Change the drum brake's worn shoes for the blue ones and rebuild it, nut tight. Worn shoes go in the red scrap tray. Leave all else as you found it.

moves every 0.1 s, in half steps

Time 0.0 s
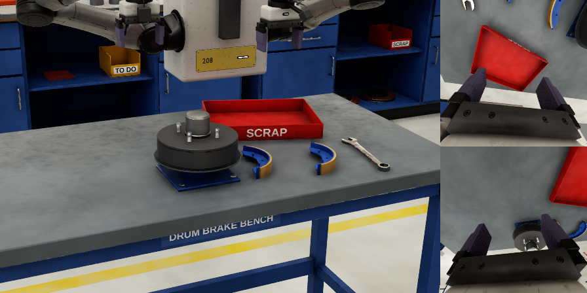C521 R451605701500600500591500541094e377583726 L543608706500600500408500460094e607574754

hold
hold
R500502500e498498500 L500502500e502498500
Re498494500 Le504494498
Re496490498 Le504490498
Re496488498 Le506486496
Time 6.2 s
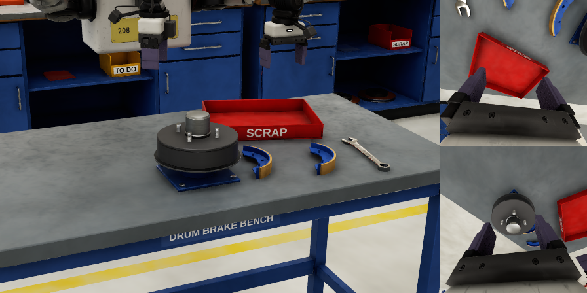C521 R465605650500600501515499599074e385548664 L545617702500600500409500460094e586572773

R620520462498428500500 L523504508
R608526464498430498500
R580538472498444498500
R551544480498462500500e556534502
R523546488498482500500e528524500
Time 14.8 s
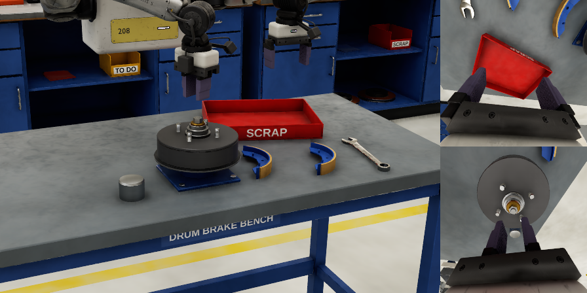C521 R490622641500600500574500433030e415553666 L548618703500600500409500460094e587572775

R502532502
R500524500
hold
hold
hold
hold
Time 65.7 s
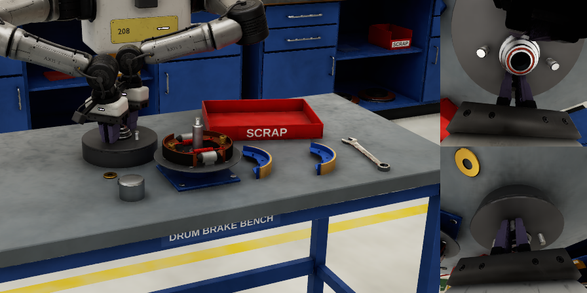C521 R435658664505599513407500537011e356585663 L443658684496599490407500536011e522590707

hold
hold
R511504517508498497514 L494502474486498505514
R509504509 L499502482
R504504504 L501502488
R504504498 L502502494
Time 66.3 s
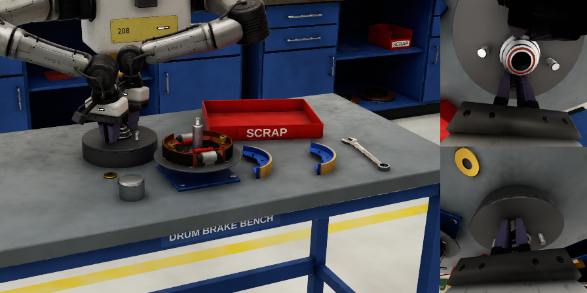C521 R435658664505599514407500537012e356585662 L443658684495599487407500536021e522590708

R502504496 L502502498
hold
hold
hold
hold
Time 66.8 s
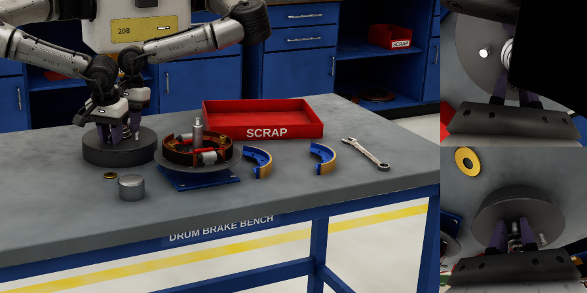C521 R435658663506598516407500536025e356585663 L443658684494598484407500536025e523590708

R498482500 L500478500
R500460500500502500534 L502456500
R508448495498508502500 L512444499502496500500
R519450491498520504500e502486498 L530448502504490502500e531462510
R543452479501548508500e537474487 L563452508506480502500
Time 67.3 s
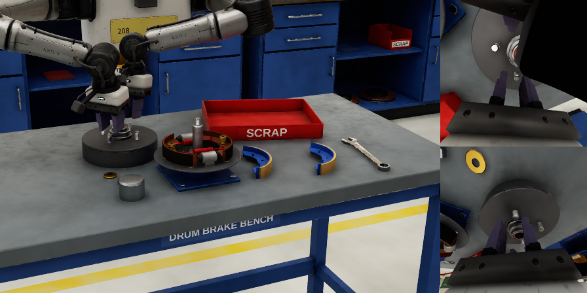C521 R437649662506599515410499543036e356582663 L446648684494599485405499533025e527584709

R564450467501574512500e563462482 L593454512508470501500
R583448458497592514500e581458480 L615460512508464501500
R589454456497598516500e591470482 L625466513510462501500
R591456456497600514500e597468485 L625468515510464501500
R591462454497602512500e598470491 L627474513508466499500
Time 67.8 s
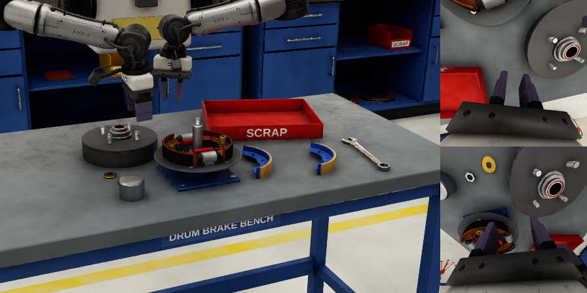C521 R457636652504599510469492595059e376572658 L475637687496599491400496502025e551576722

R591468452497602510500e598474497 L627478513508468499500
R591472454497602510500e600478503 L627478513508470499500
R591480454495602508500e605486507 L629478513508470497500
R591488454494600506500e603492513 L629480513508472497500
R583504458494598506500e601502517 L627482513506474498500
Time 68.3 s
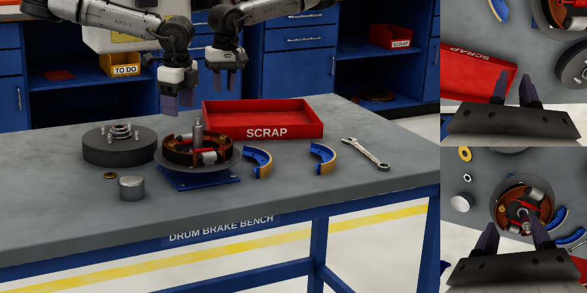C521 R482630639502600504559496581059e404568659 L510632691499600497403498474025e572573743

R575520461494592504500e594514520 L625484513504476498500
R554540472494568502500 L615484514504482498500
R531554484496540502500 L601486511504486500500
R509556491498518500500 L575492507
R502542496 L548494505
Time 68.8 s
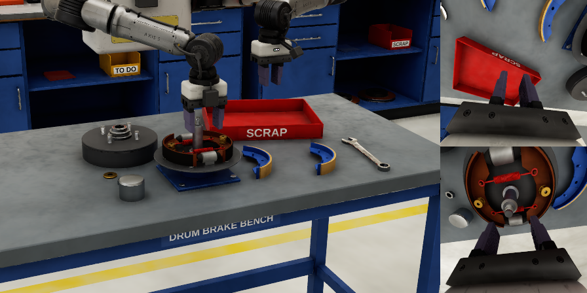C521 R494640633500600501592500540059e420575662 L538628694499600500409499459025e583573761

R498524498 L522496502
L508498499
R500500500
hold
hold
hold
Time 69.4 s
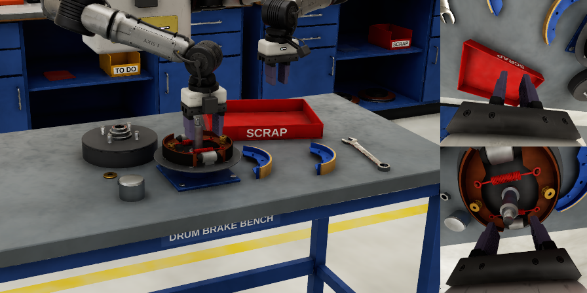C521 R494643633500600500592500540059e420576662 L541627694500600500409500460025e583573763

R500518500
R502536500
R502542500
R502538500
R500528500
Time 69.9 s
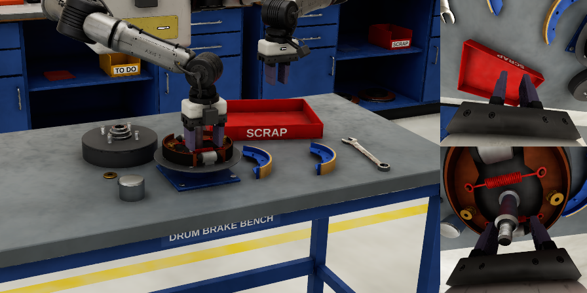C521 R494650632500600500592500540059e422581662 L541627694500600500409500460025e583573763

R500516500
R498506500
hold
hold
R500502500500500500460
R500502500500500500460
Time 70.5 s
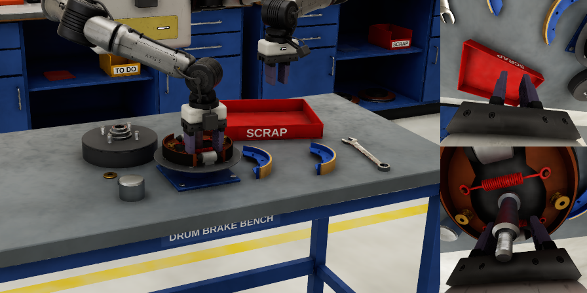C521 R494652632500600500592500540059e422583662 L541627694500600500409500460025e583573763

R500502500500500500460
hold
R500502500500500500460
R500500500500500500490
R500500500500500500490
R500500500500500500490
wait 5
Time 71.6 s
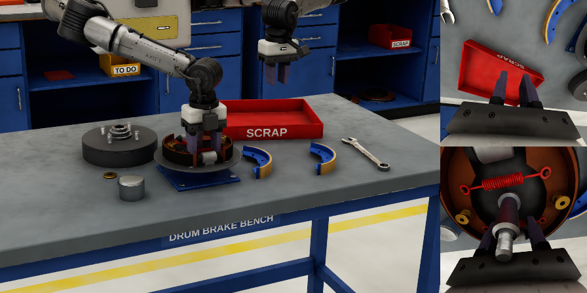C521 R494652632500600500592500540049e422583662 L541627694500600500409500460025e583573763

R500490500e500484502
R500476500e500480500
R500460500e494472500
R498448500500498500500
R490430497500492500500
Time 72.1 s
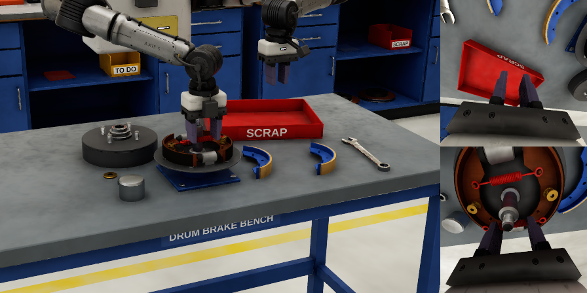C521 R494643633500600500591500541049e421577662 L541628694500600500409500460025e583573763

R477420492500482500500
R455432483500464500500
R434456475500448502500
R410490468500432502500e421490483
R395516463502422500500e411506482
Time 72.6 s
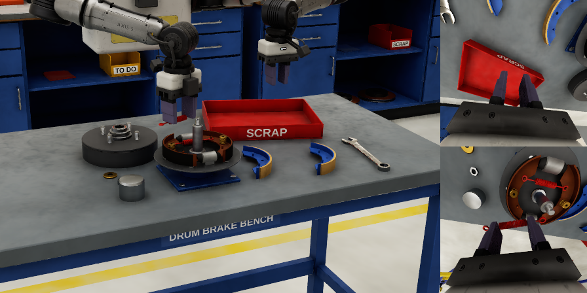C521 R477632627500600500564500577049e406569659 L541627694500600500409500460025e583573763

R389540462502420500500e407522484
R391554461500422500500e409530490
R395564463500426500500e419536494
R401572465500428500500e426540499
R405578467500428500500e438544500
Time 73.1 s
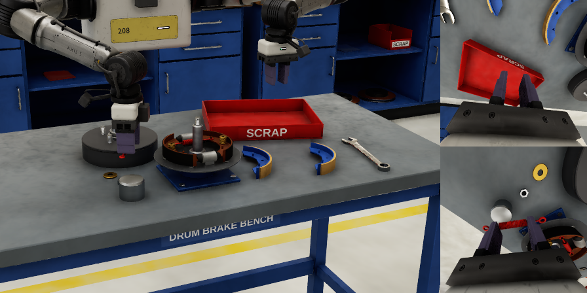C521 R449648617500600500500500600049e383577657 L541628694500600500409500460025e583573763

R410582468500432500500e444544504
R426576473498442500500
R444572480498452500500
R469560488500472500500
R488548495500490500500
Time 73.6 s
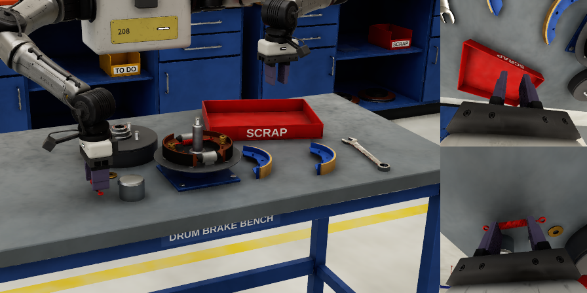C521 R434666612500600501460500592049e374589658 L541627694500600500409500460025e583574763

R500530500
R502518500500500500510
hold
R500502500
hold
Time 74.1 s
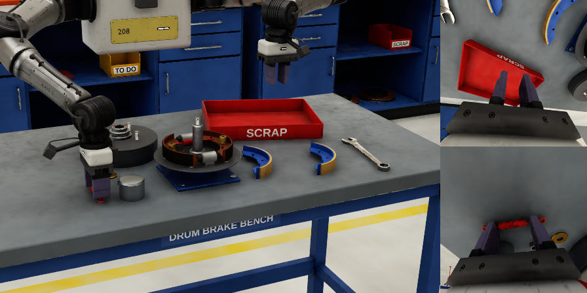C521 R434670611500600500460500592059e375592658 L541627694500600500409500460025e583574763

hold
hold
R500478500
R502452502500498500500e490470501
R511422507498490500500e490452499
R521406515500480500500e494448500
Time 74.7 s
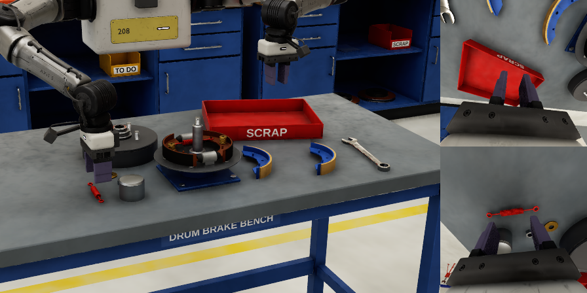C521 R435661612500600500457500590059e373586658 L541627694500600500409500460025e583574763

R540398529500464500500e504446500
R557402542500448500500e516452499
R574416555500436500500e532456498
R583432562502430500500
R591446570502424500500
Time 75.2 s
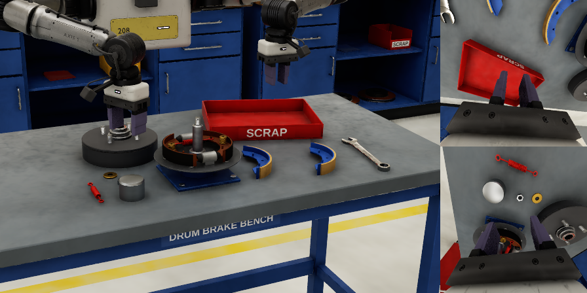C521 R453635626500600500416500554059e378574658 L541628694500600500409500460025e583573763

R595462574500422500500
R597476575500420500500e572488499
R599488575500418500500e578488503
R595504572500418500500e581500504
R587518564500424500500e577516505
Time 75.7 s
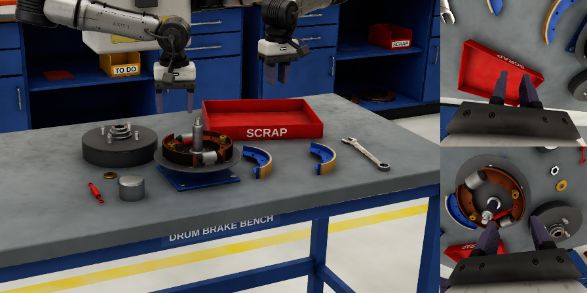C521 R479632645500600500402500482059e397571658 L541627694500600500409500460025e583573763

R561534548502442500500e556526504
R538544529502464500500e538526503
R515546513500484500500
R504540504 L498500500
R500524500500500498500
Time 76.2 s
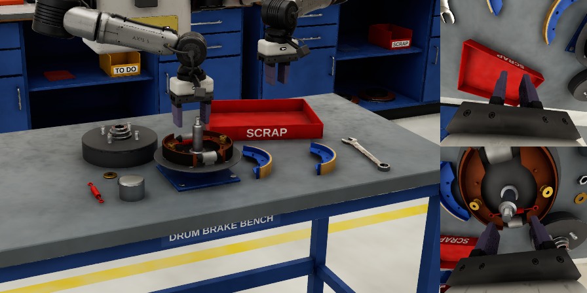C521 R486641651499600500408499460059e407578658 L541628694500600500409500460025e583573763

hold
hold
hold
hold
R500518498
R502534496500498500500
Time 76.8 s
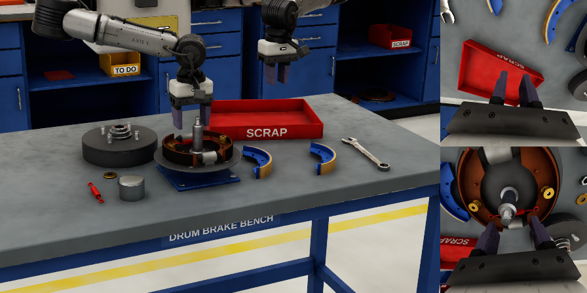C521 R486644650500600500408500460059e407579658 L541627694500600500409500460025e583573763

R502542498
R500538500
R500528498
R500516498
R500508500
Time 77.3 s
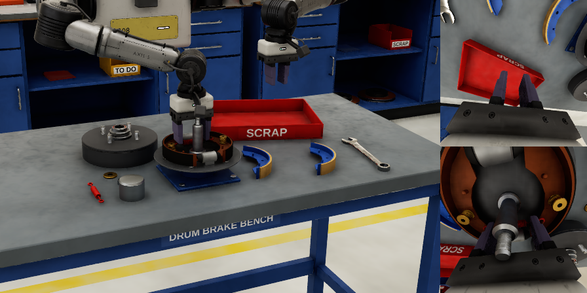C521 R486652650500600500409500459059e408584658 L541628694500600500409500460025e583573763

hold
hold
R500500500500500500460
R500500500500500500460
R500500500500500500460
hold
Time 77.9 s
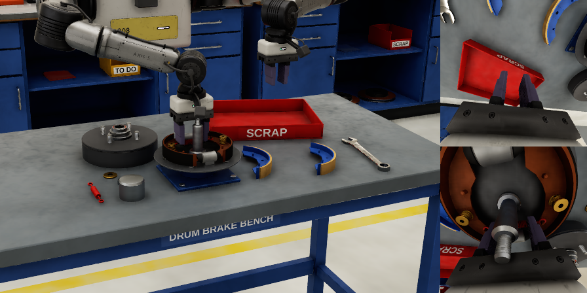C521 R486652650500600500409500459050e408584658 L541628694500600500409500460025e583573763

R500500500500500500460
R500500500500500500490
R500500500500500500490
R500500500500500500490
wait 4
R500490500
R500476500e498480500
R500462500e498472500
R498450498500502500500e496468500
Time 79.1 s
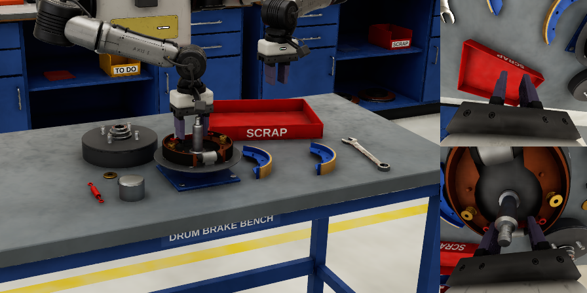C521 R486649650500600500409500459049e408581658 L541627694500600500409500460025e583573763

R490434495500508500500
R477424488500514500500
R458430475500530500500
R437450464500546500500
R415476454502558502500e425482495
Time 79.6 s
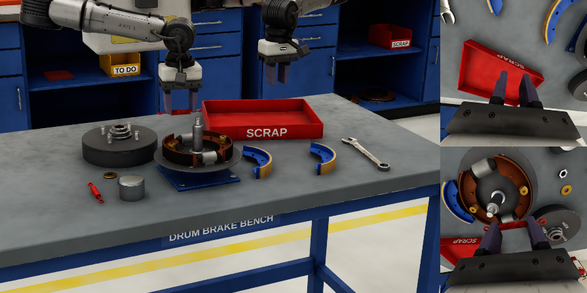C521 R478631645501600499402500480049e398572657 L541627694500600500409500460025e583574763

R402502445502566502500e416490498
R398522441500568500500e414504500
R396536441498568500500e414512504
R398548445500566502500
R402552447500564500500
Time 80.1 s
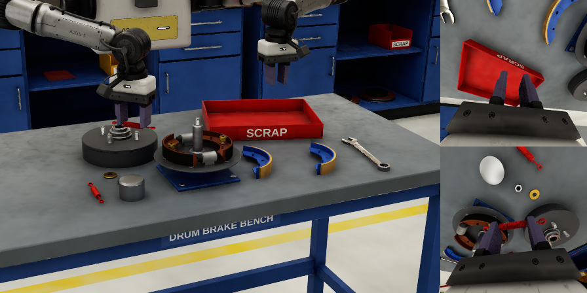C521 R454636632500600500406500535049e376574658 L541628694500600500409500460025e583573763

R406560446500562500500
R408566448500560500500e447526510
R410570450500560502500
R417572454498558500500
R431574463498550500500
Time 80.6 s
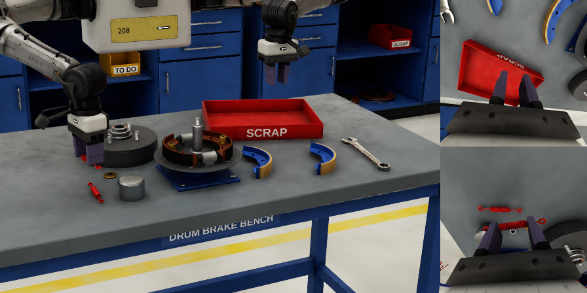C521 R429653618500600500440500580049e363582660 L541627694500600500409500460025e583573763

R450568473500538500500
R473556484500520500500
R491544493
R500530498
R500518500500500500510
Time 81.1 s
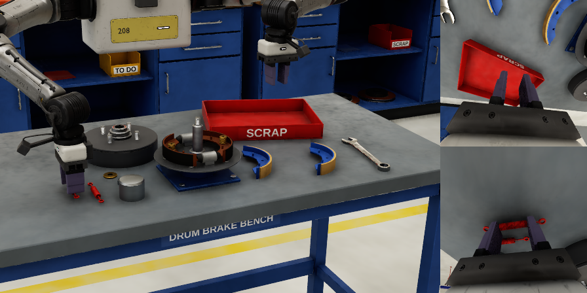C521 R420668613500600500460500591049e362590661 L541628694500600500409500460025e583573763

R500508500
hold
hold
hold
hold
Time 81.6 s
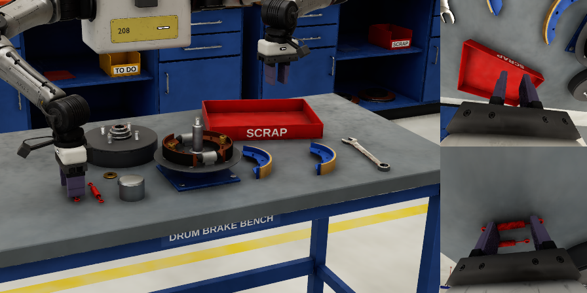C521 R420670613500600500460500592059e362590661 L541628694500600500409500460025e583573763

hold
hold
R500480500500500500471e498480500
R504454502500502500500
R514428505500516502500
R527414510500532502500
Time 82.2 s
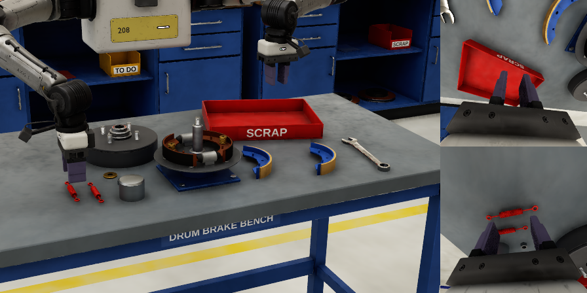C521 R421661614500600500464500593059e361585661 L541628694500600500409500460025e583573763

R547408519498556502500
R568412527498580502500e532450494
R583426534498592504500e551452490
R589438538496598504500e563458490
R593452540494600502500e570464491
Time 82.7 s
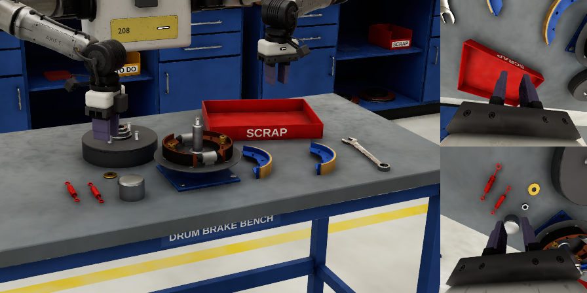C521 R441638622496600498542503591030e371573659 L541627694500600500409500460025e583573763

R595460539494602502500e578470493
R595468539494600500500e580472496
R597474539494600500500e584474500
R597480539492602501500
R597484539492602501500
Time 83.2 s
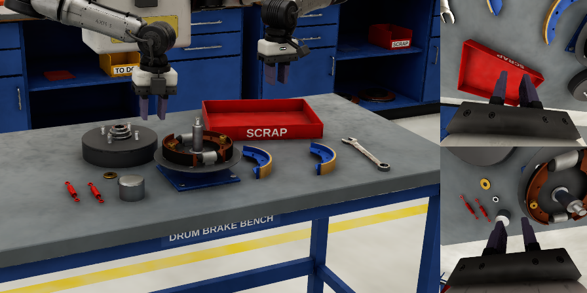C521 R464631631493600497595508530030e392566658 L541627694500600500409500460025e583573763

R595490539490600501500e593484514
R593496540490600501500e595488517
R593500540488600499500e594494522
R591506538488598499500e592496528
R587514536488598499500
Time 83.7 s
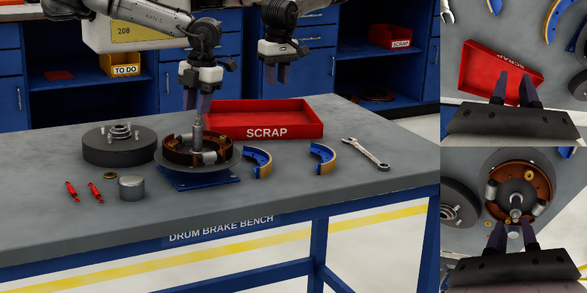C521 R489631641489599495582506443030e418564663 L541628694500600500409500460025e583573763

R578522533488594499500
R558532524490570499500
R535538516494542498500
R515540507496520498500
R502536502
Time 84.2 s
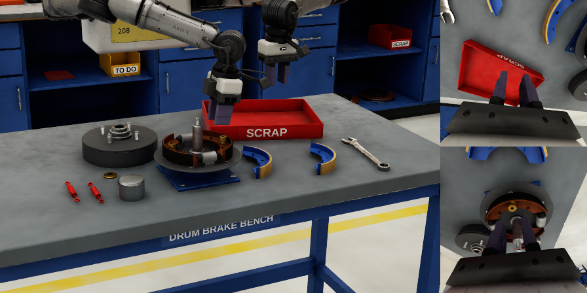C521 R503640647487599494539500408030e433569668 L541628694500600500409500460025e583573763

R500522500
hold
hold
hold
hold
R502516498e508504503
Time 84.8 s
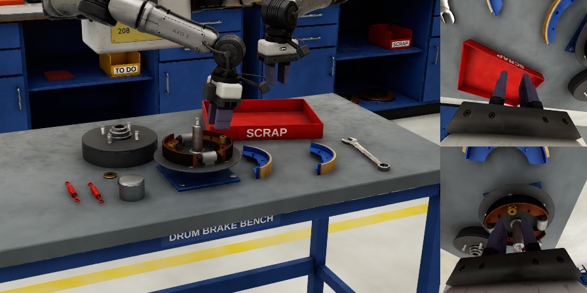C521 R503642647488599494540500408030e433571668 L541628694500600500409500460025e583573763

R504534498
R502542500
R500538500
R500528500
R500516500
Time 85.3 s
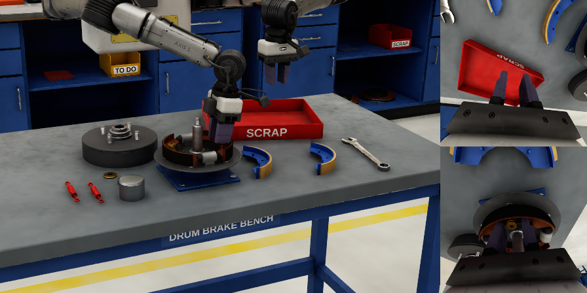C521 R503651647487599494540500408030e435576668 L541628694500600500409500460025e583573763

hold
R500502500
R500500500500500500470
hold
hold
hold
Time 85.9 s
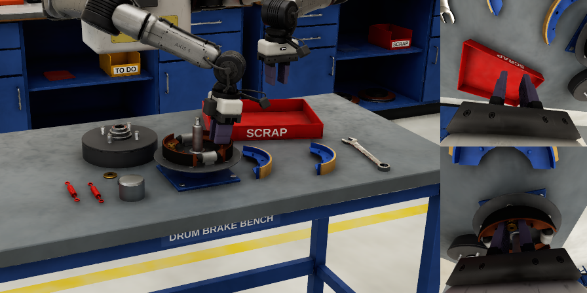C521 R503652647487599494540500408018e435577668 L541628694500600500409500460025e583573763

hold
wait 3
R500496498
R500490498
R500484498
R500478498
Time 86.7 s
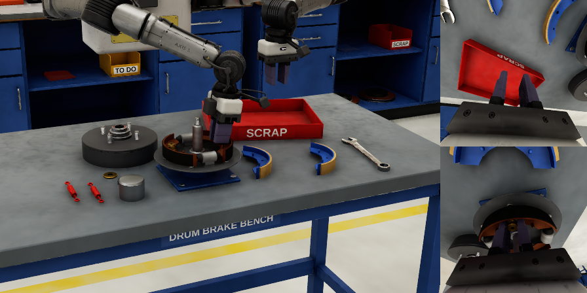C521 R503651647487599494540500408017e435576668 L541628694500600500409500460025e583573763

R500470498
R500478498
R502476500
R500478502
R500486502
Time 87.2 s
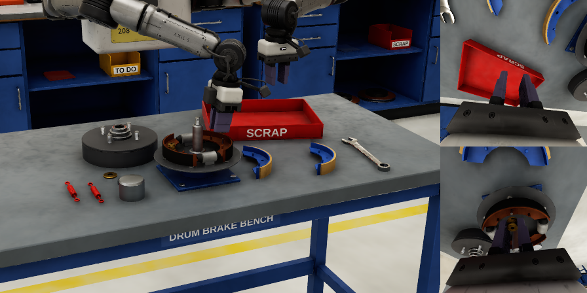C521 R503644647488599494540500408017e434572668 L541628694500600500409500460025e583573763

R500494500
hold
hold
R498480498
R494458498e492470501
R481438493e478454498
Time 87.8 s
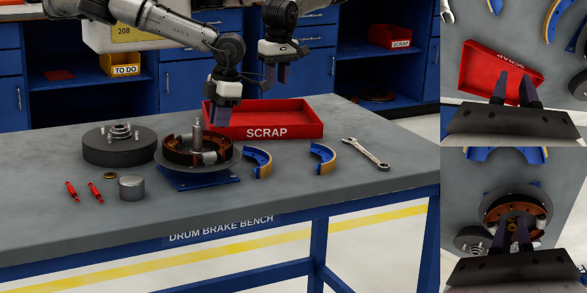C521 R503639647488599494540499408017e433569668 L541628694500600500409500460025e583573763

R463432489e459450491 L498500496500500500521
R436436478e435450483 L487502481
R414446474e414454478 L471504462
R399464467e404466477 L452506439
R393478465e400472481 L438508420
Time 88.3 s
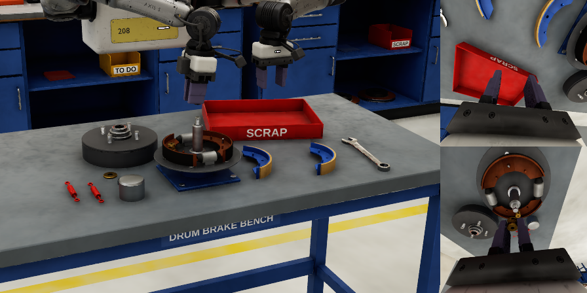C521 R485624641488599494540499408017e414557664 L535628686500600500409500459046e579573755

R389494466 L429510407
R389502466 L427512403
R391508467 L425516401e421506403
R393512467 L425522403
R406514470e422504499 L432528411
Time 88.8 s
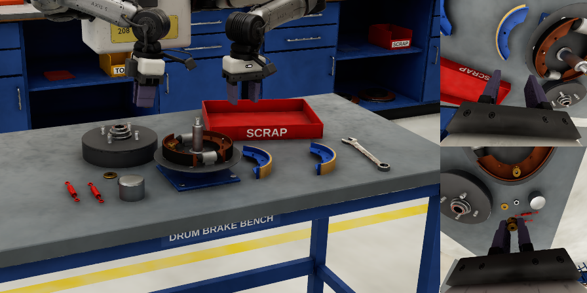C521 R459624634488599494540500408017e388555661 L518631664500600501409500460046e560575729

R420512476e436502502 L440534422
R443508484 L462540447
R461508489 L482544469
R482506495 L495544488
L500538498
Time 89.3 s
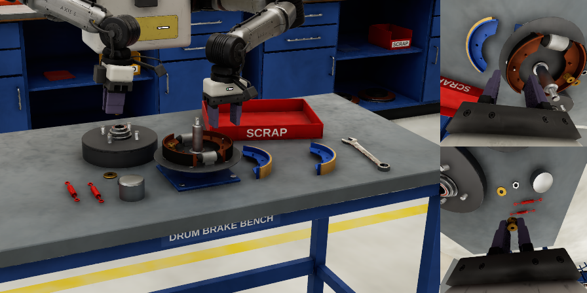C521 R442627628488599494540500408017e376556662 L506641648500600501409500460046e547583718

L500524500
hold
hold
hold
hold
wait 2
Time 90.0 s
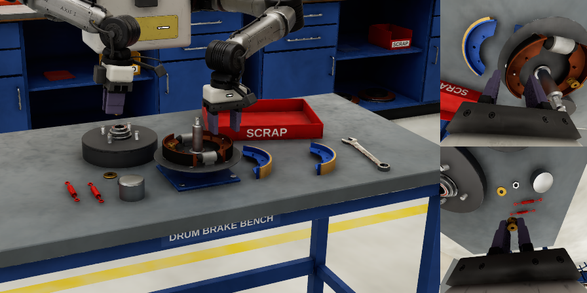C521 R442627628487599494540500408017e376556662 L506645648500600500409500460046e546584718

L500516504
L502532506
R500500500 L500540506
L500536502
L500528498
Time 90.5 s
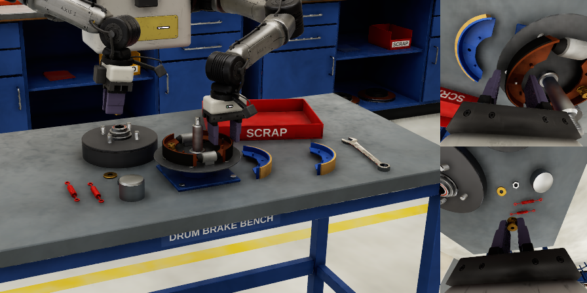C521 R442627628487599494540500408017e376556662 L506653649500600500409500459046e547589718

L500518498
hold
hold
L500500500500500500460
L500500500500500500460
L500500502500500500460
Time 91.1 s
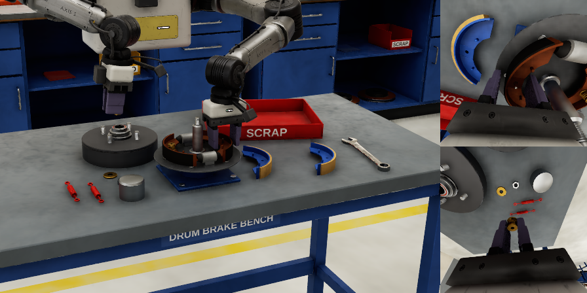C521 R442627628487599494540500408017e376556662 L506655649500600500409500460046e546590718

L500500502500500500460
L502500500500500500464
hold
hold
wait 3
L500486500e498484496
